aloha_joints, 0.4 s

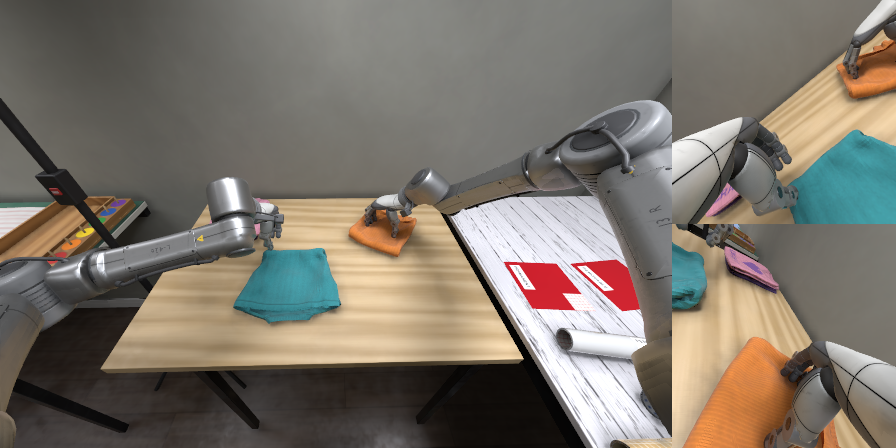R joints 95 48 -131 78 -2 12 112, 746 -169 24, 0 0 -100, 71 70 0, 80, tips 11 3 134, 25 99 136, 7 98 135, -11 94 131. L joints 53 52 -56 124 38 -84 71, 628 158 94, 0 0 -100, -100 9 0, 30, tips 15 -27 134, 24 -74 135, 6 -73 135, -11 -74 131. Torso joints 631. Base. Camera 141 -2 559, 76 -2 -65, -3 -100 0
[0.924, 0.911, -0.983, 2.160, 0.670, -1.472, 1.235, 0.29, 0.015, -0.027, 0.134, 0.024, -0.074, 0.135, 0.006, -0.073, 0.135, -0.011, -0.074, 0.131, 1.654, 0.835, -2.295, 1.353, -0.031, 0.218, 1.962, 0.77, 0.011, 0.003, 0.134, 0.025, 0.099, 0.136, 0.007, 0.098, 0.135, -0.011, 0.094, 0.131, 0.631, 0.000, 0.000, 0.000]

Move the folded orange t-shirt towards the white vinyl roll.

[0.925, 0.911, -0.983, 2.159, 0.670, -1.472, 1.234, 0.29, 0.015, -0.027, 0.134, 0.024, -0.074, 0.135, 0.006, -0.073, 0.135, -0.012, -0.074, 0.131, 1.702, 0.847, -2.367, 1.443, -0.005, 0.099, 2.059, 0.76, 0.010, 0.003, 0.134, 0.025, 0.098, 0.136, 0.006, 0.097, 0.135, -0.011, 0.094, 0.131, 0.631, 0.000, 0.000, 0.000]
